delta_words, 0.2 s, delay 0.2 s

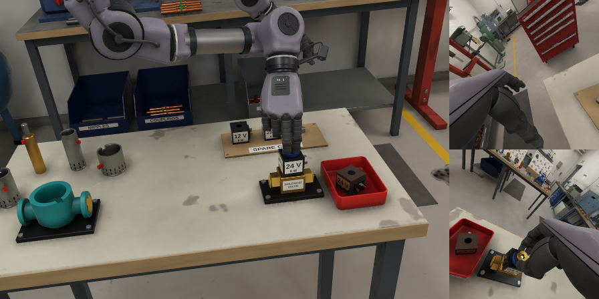R 96 470 745, 2 100 0, -10 0 -99, 16, tips 13 30 124, 22 61 125, 5 62 125, -12 43 56, -28 40 51. L 138 455 1118, 0 100 0, -95 0 -30, 96, tips 15 12 123, 26 -105 124, 5 -106 125, -16 -106 122, -40 -102 103. Camera 589, -4 54 84, 100 8 0

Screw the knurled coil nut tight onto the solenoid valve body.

R left 2 away 1 tipleft 1 close 12t499500500i500501500r500500500l500500500 L right 0 tipaway 0
